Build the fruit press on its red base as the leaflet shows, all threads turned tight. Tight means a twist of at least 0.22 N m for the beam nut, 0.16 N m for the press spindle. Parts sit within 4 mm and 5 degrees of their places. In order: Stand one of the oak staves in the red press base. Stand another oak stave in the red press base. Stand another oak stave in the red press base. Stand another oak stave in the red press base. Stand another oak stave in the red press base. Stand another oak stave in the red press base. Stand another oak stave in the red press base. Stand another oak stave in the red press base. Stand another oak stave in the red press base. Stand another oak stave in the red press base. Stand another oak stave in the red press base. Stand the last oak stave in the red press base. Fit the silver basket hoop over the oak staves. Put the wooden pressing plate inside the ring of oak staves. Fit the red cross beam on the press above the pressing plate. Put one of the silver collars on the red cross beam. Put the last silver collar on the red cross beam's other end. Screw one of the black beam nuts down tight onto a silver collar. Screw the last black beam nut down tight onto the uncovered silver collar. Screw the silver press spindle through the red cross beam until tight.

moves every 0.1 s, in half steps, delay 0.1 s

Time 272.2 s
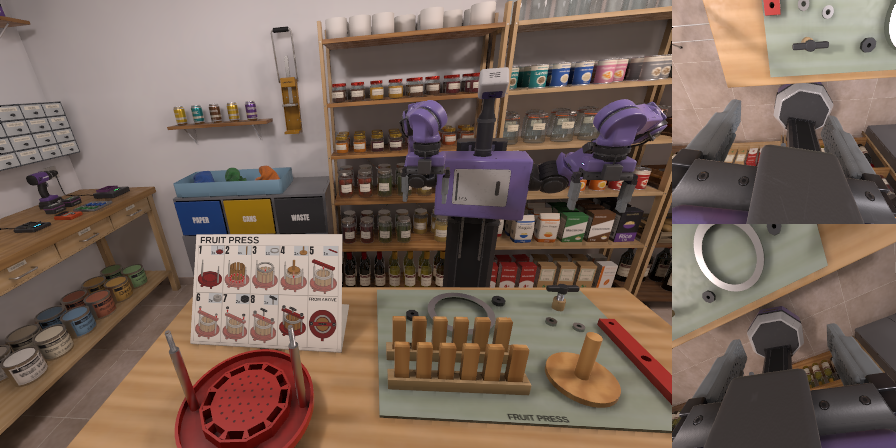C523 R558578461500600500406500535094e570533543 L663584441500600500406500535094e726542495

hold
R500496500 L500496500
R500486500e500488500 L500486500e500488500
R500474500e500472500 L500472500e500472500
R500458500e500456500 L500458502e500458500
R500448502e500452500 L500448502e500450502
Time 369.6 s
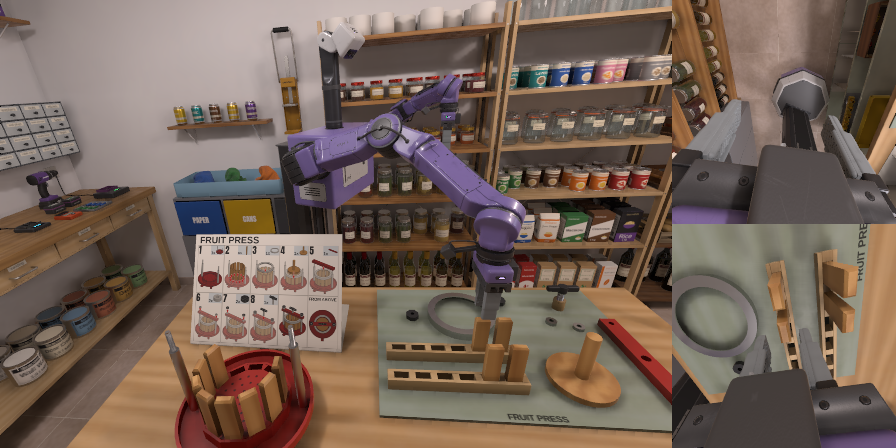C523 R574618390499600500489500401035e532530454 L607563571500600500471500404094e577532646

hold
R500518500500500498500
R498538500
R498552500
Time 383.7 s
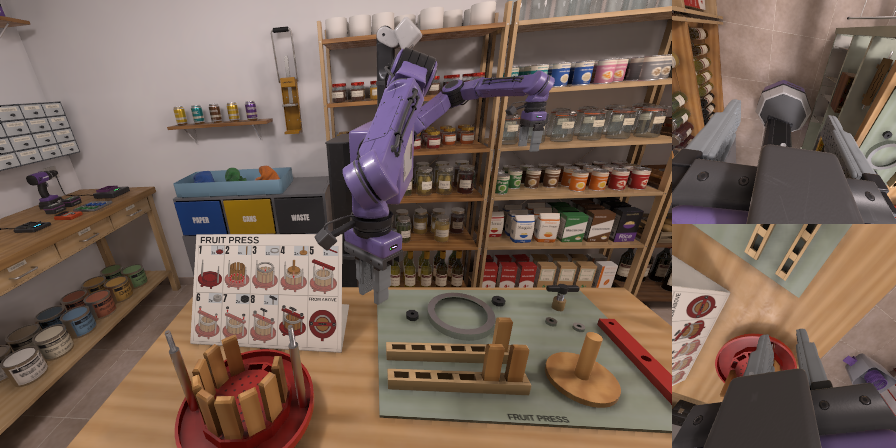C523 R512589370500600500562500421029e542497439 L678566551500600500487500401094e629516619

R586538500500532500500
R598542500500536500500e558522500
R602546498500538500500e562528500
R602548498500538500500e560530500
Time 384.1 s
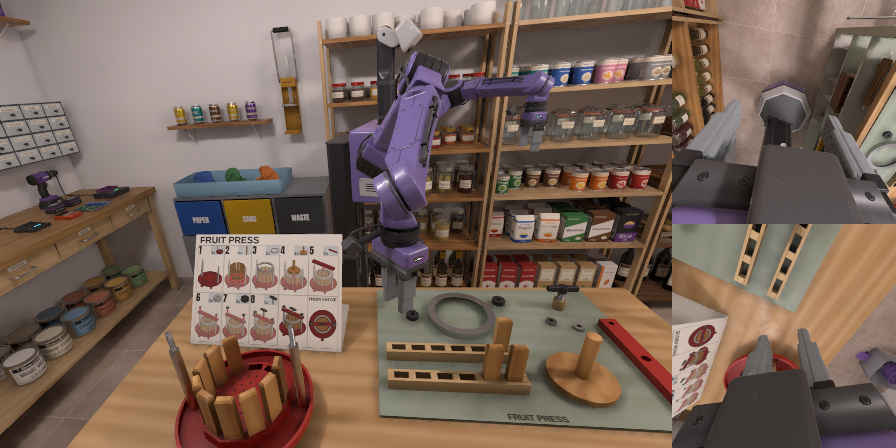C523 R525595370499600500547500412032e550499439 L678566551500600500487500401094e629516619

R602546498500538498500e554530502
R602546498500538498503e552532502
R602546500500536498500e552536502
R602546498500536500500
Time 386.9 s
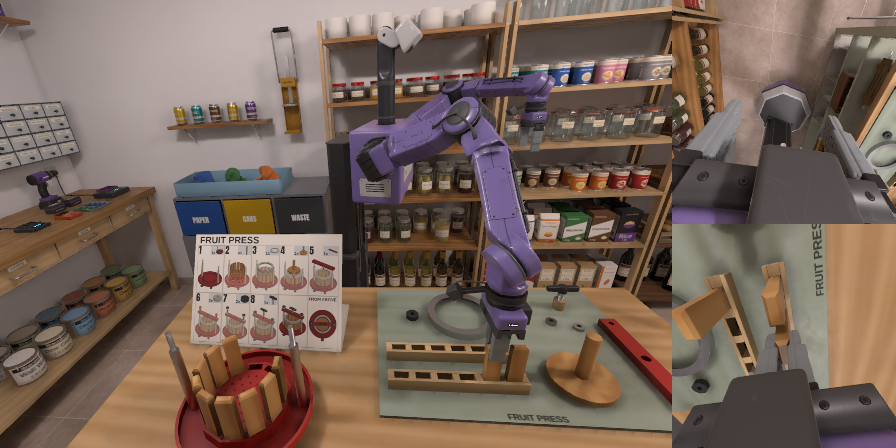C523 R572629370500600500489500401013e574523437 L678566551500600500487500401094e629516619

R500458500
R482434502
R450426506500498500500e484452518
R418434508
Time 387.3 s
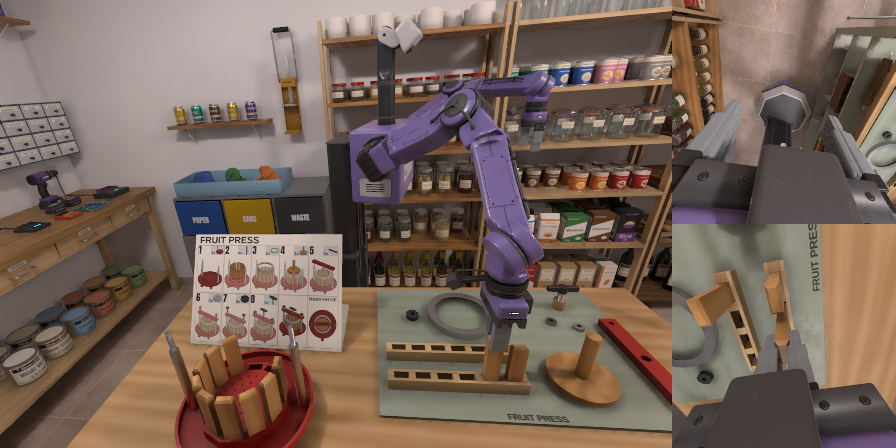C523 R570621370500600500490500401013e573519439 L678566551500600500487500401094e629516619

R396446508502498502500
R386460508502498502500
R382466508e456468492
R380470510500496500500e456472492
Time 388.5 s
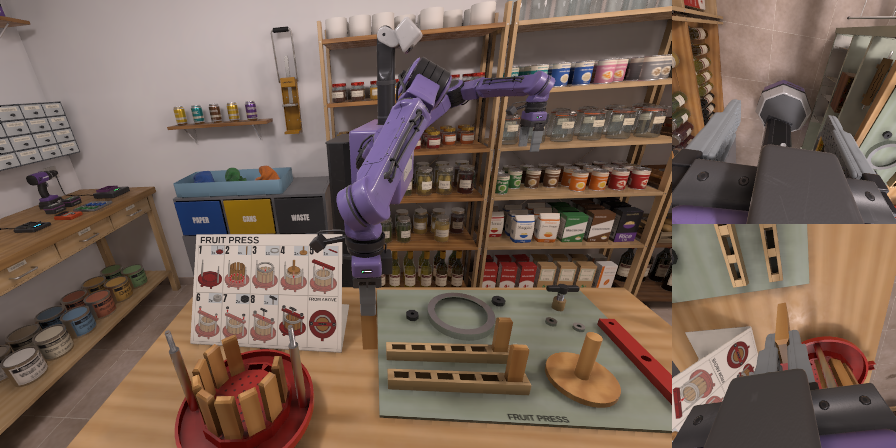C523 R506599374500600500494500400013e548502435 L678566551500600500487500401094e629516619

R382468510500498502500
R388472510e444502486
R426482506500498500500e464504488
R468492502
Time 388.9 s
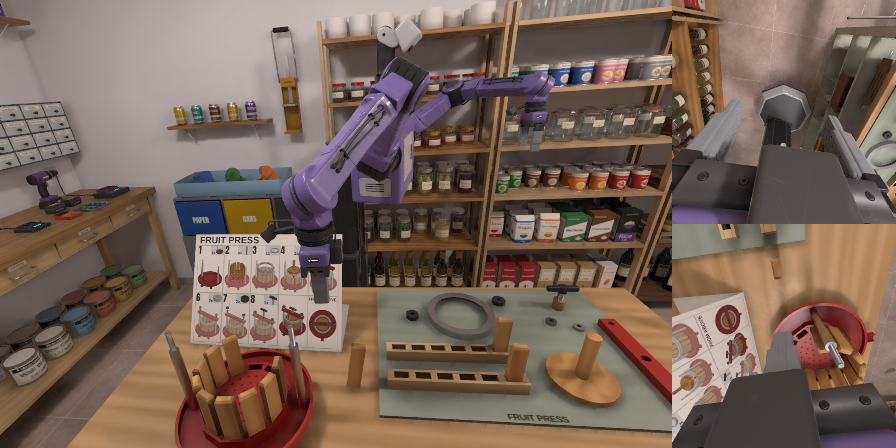C523 R485594376500600500495500400000e536501432 L678566551500600500487500401094e629516619

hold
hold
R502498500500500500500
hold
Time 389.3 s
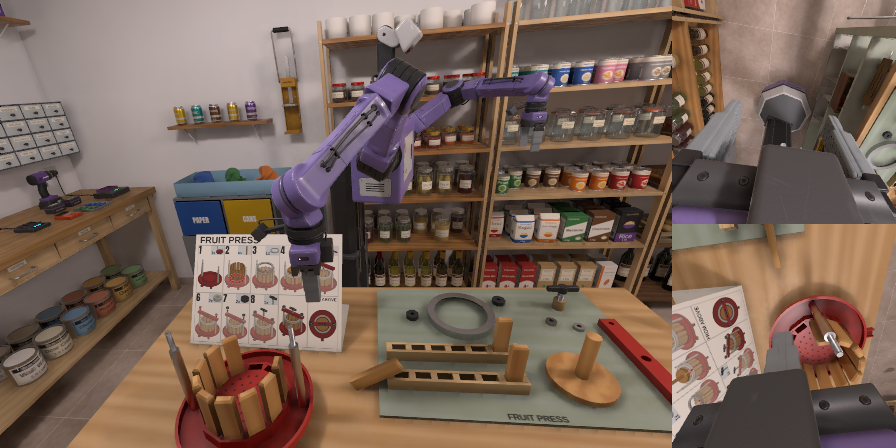C523 R483593376500600500496500400000e534502432 L678566551500600500487500401094e629515619

R504510500500500496510
R520538500500500492508
R538566500498500486512
R550586500498500480500e490526476
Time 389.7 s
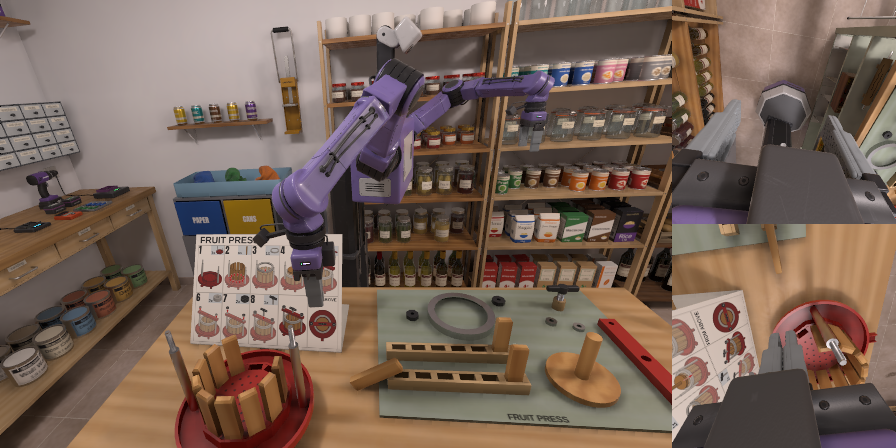C523 R485597376504600500496500400006e533502431 L678566551500600500487500401094e629515619

R556596498498500476512e488534470
R558600500498500476500e478538468
R558600498496500476507e472538470
R558600500496500476500e476546468
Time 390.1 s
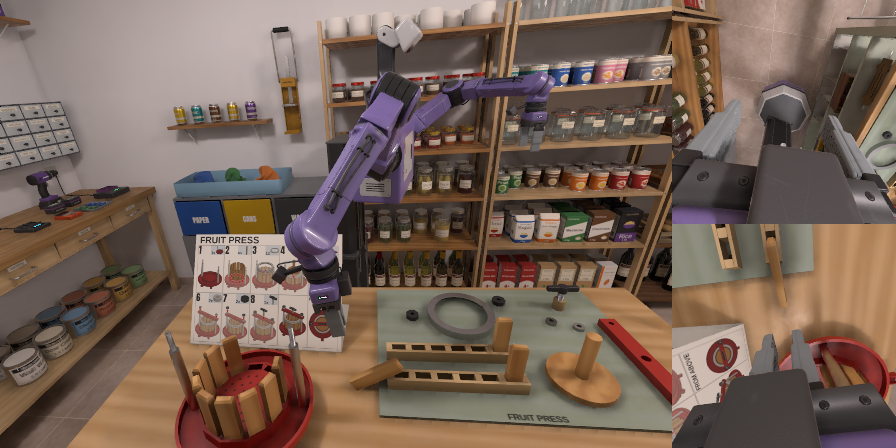C523 R496615376518598499496500400027e530508426 L678566551500600500487500401094e629515619

R556594500496500478506e474550468
R552586500498500478500e468546474
R542568500498500482500
R524540500
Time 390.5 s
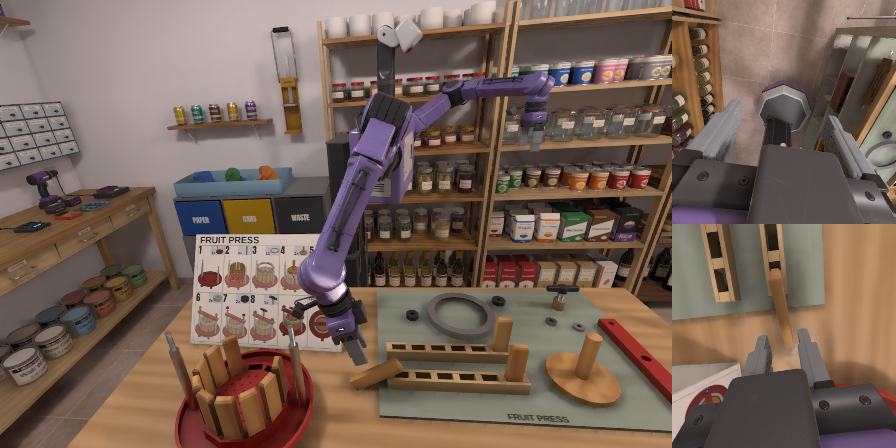C523 R506633376532595498496499400032e525517420 L678566551500600500487500401094e629515619

hold
hold
hold
hold
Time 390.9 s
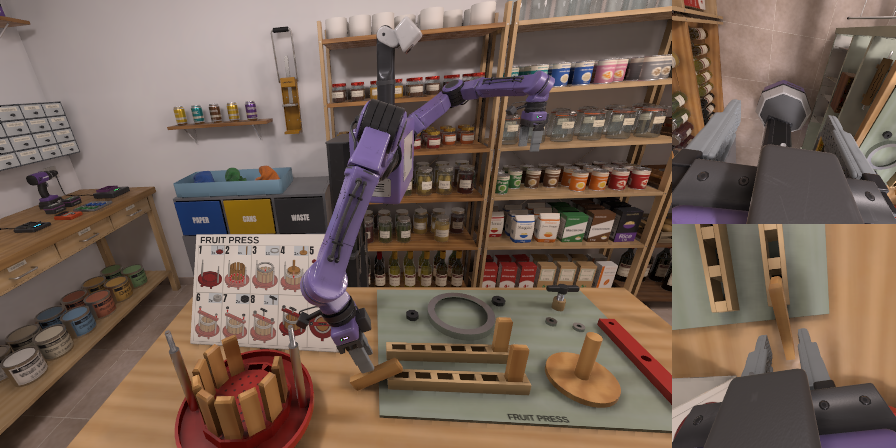C523 R508636376535594497496499400032e522520419 L678566551500600500487500401094e629515619

R502514498
R506528498
R512536498
R514538498
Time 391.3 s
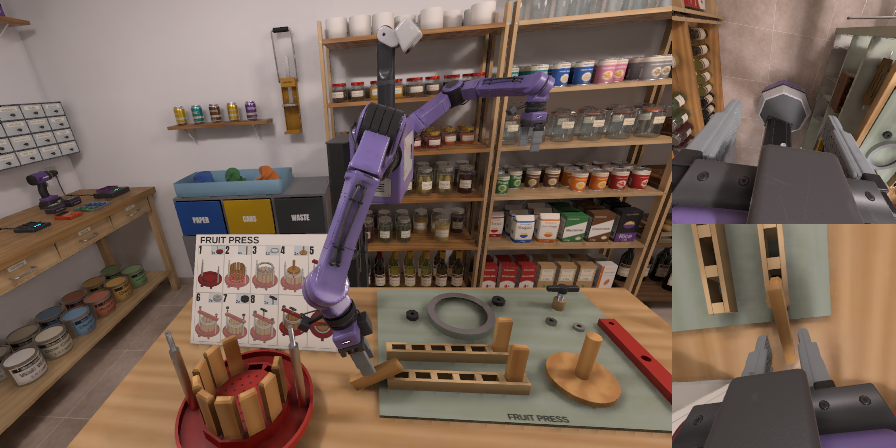C523 R509639376535594498496499400032e522521418 L678566551500600500487500401094e629515619

R516538498
R512536500
R508524500
R504514500
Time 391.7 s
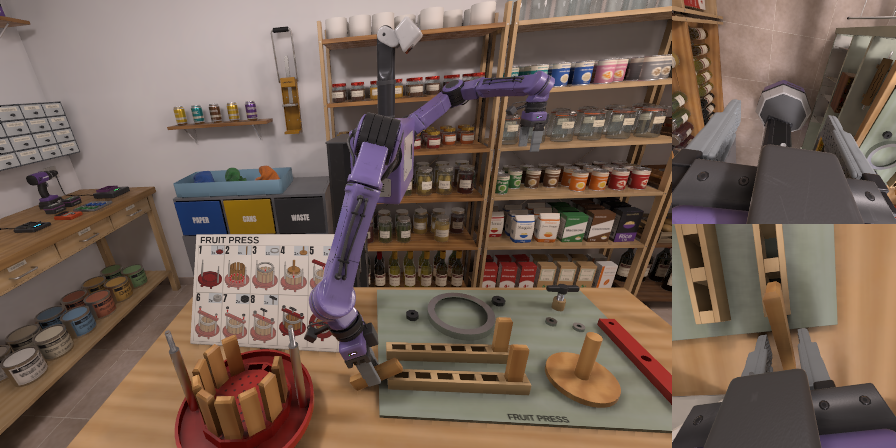C523 R511646375535594498496499400032e520525416 L678566551500600500487500401094e629515619

hold
hold
hold
R500498500500500500468
hold
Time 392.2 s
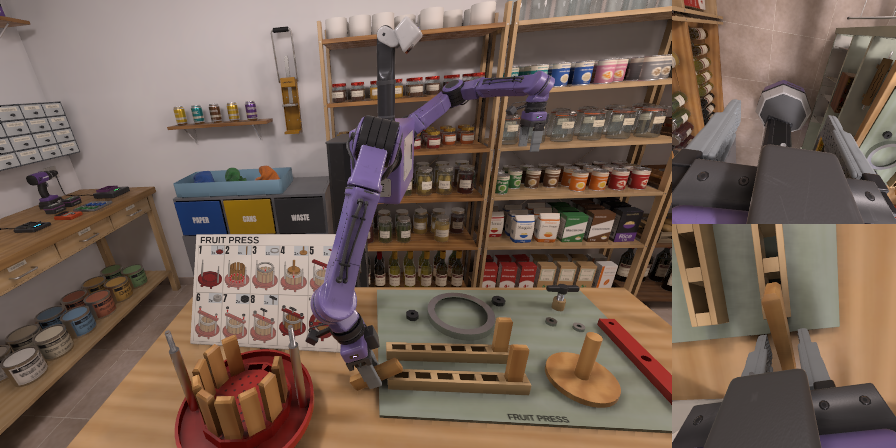C523 R512647375535594498496499400032e520527416 L678566551500600500487500401094e629515619

hold
R500500500
R500486500
R500464500
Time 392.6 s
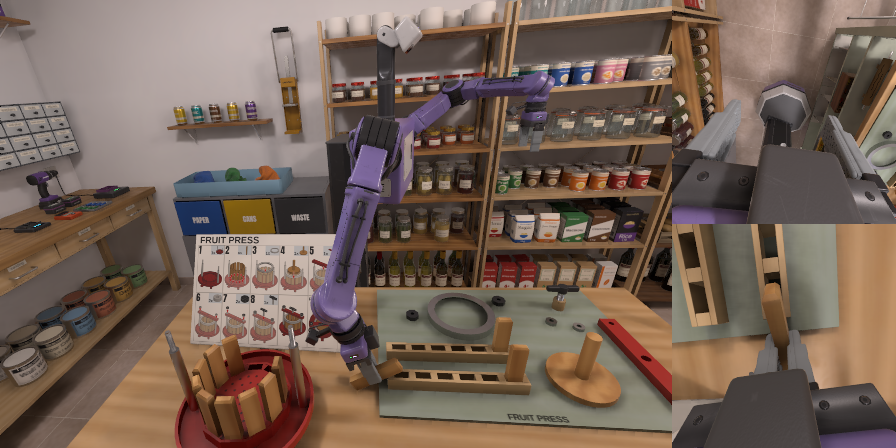C523 R512647375535594498496499400013e520527416 L678566551500600500487500401094e629515619

R516448498500502508500
R546452498502504520500
R576466494502504532500e608462522
R596482492504504536500e628480524
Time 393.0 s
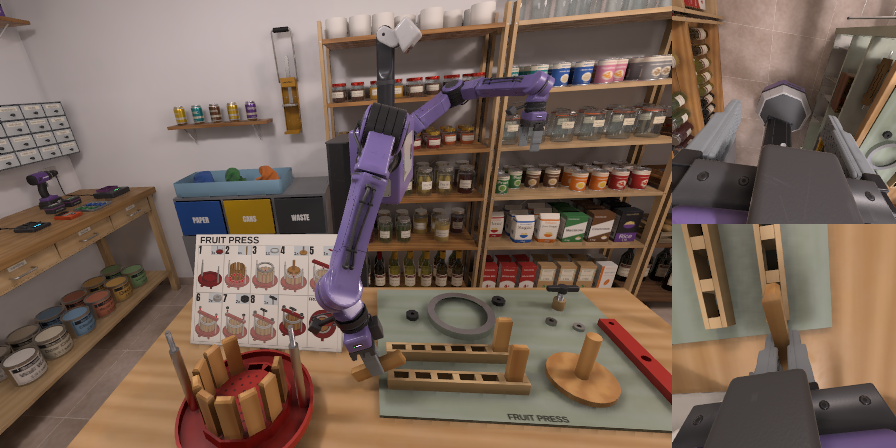C523 R514640375530595497495499400013e526520418 L678566551500600500487500401094e629515619

R604492490504504536500e638500528
R604496490504504534500e638514534
R602498492504504532500e636530540
R602498494504504532500
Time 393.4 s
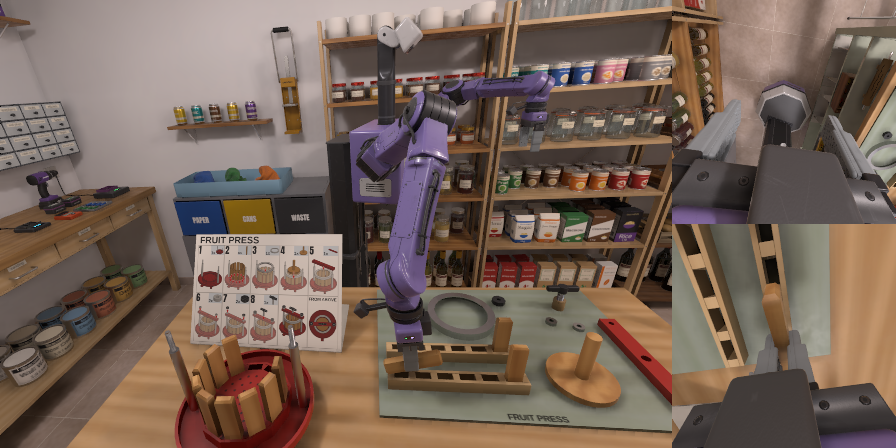C523 R533637373507600498492499400013e551518424 L678566551500600500487500401094e629516619

R596502494504504528500
R582506494504504524500
R556506496504504516500
R526504498502502508500
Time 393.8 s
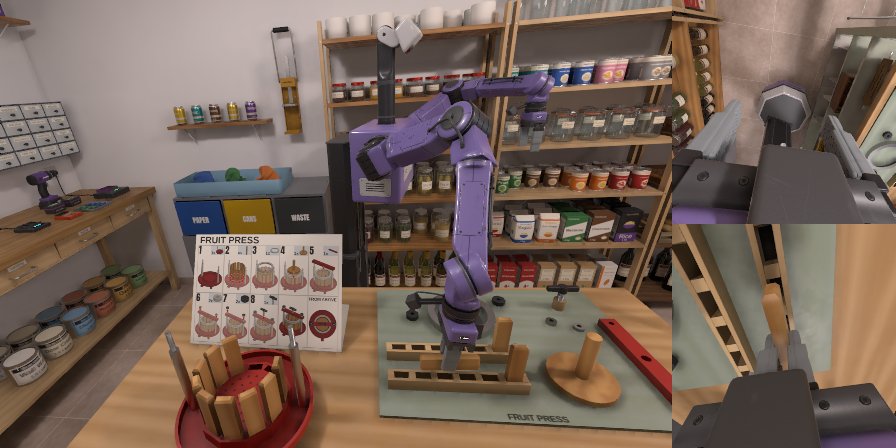C523 R551637372488599501490500400013e571526432 L678566551500600500487500401094e629515619

hold
hold
hold
hold
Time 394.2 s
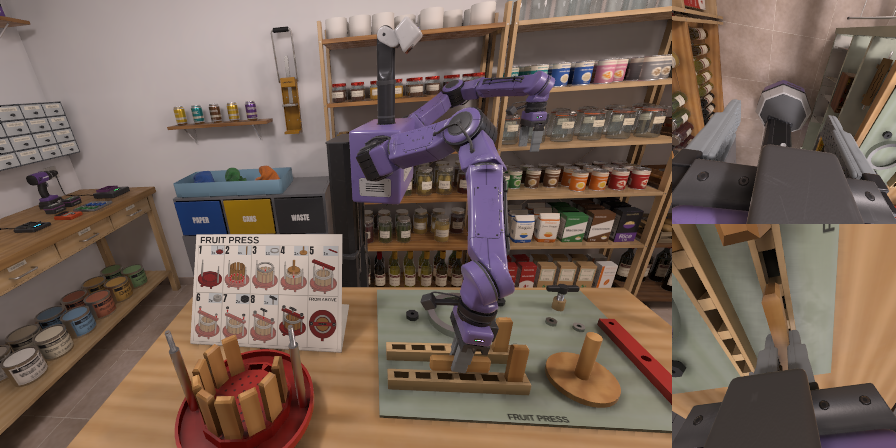C523 R554638372485599502489500401013e574529433 L678566551500600500487500401094e629515619

R500510500
R498520500
R498528500498500500500
R498526498
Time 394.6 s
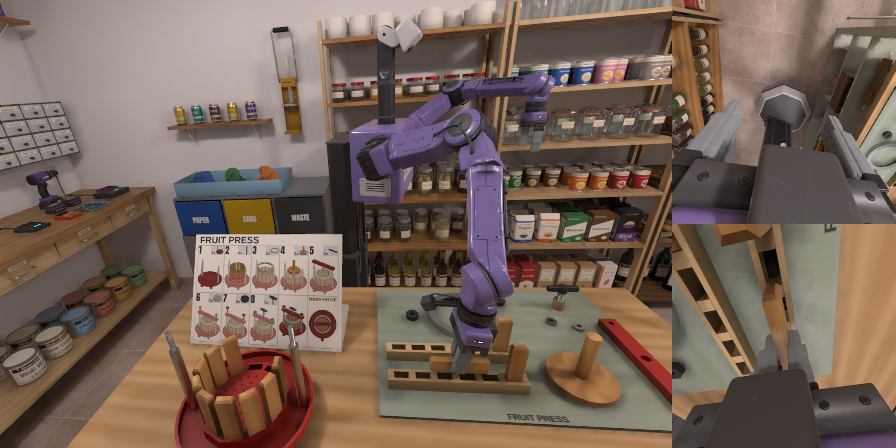C523 R554640372484599502489501401013e574530433 L678566551500600500487500401094e629515619

R500518500
hold
hold
hold
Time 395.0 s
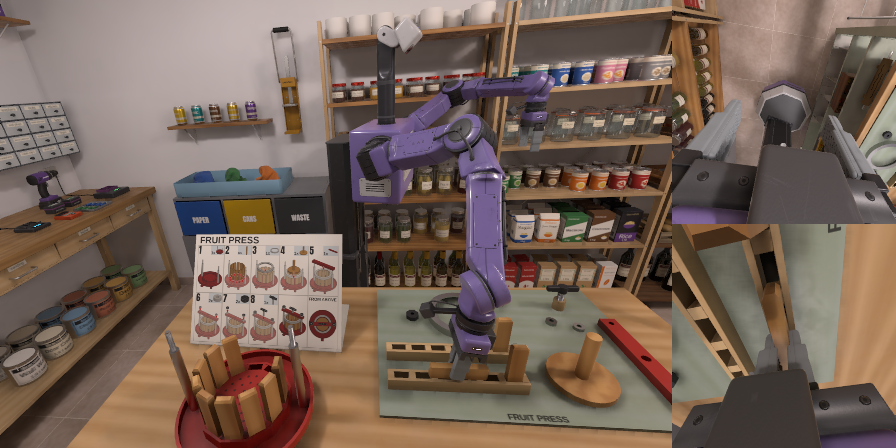C523 R554643372485599501489500401013e574532432 L678566551500600500487500401094e629515619

hold
R498500500500502500519
hold
R500500500
hold
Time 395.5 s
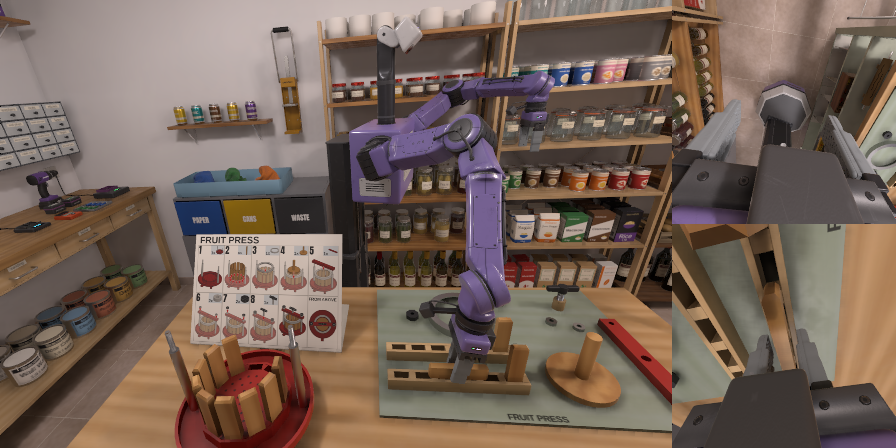C523 R554643372485599501488499401032e574532432 L678566551500600500487500401094e629515619

R500496500
R500478500500498498500e502488506
R498460500500500492500
R494458500498500480500
R484470502496500468500
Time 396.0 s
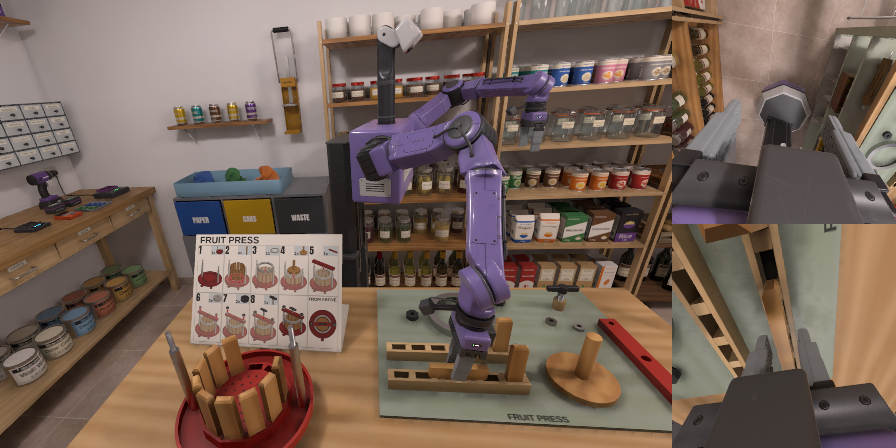C523 R554640372486599501489500401032e574529433 L678566551500600500487500401094e629515619

R476484504496500460500
R472490504496500458500
R470492504496500458500
R470494504494500458500e384472470
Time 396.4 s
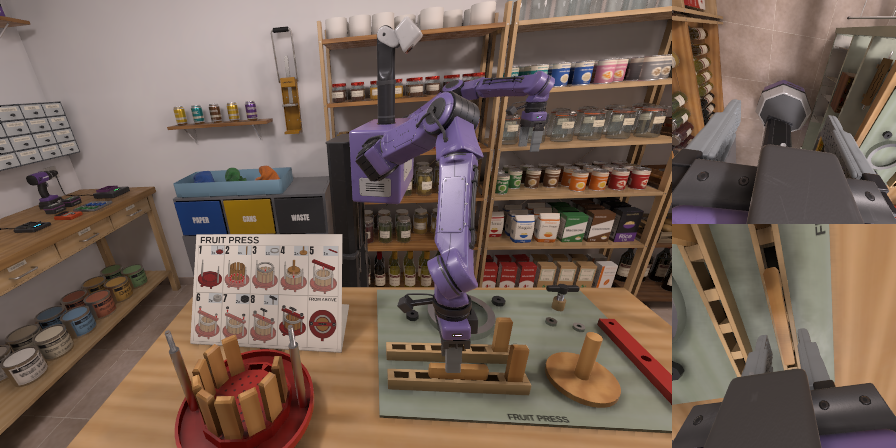C523 R550636372509600499489500401032e558518427 L678566551500600500487500401094e629515619

R468494504494500458500
R466494506494500458500
R466494506496500458500
R466496506496500458500e408516486
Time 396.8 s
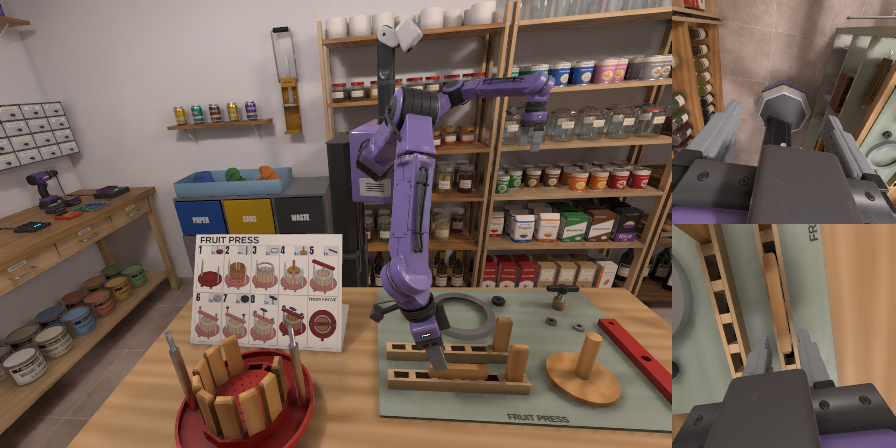C523 R544634373536593495489500401032e537514422 L678566551500600500487500401094e629515619

R464496504496500458500e428526486
R464494504494500458500e444534486
R468494504494500464500e458534486
R474496504496500470500e470532488
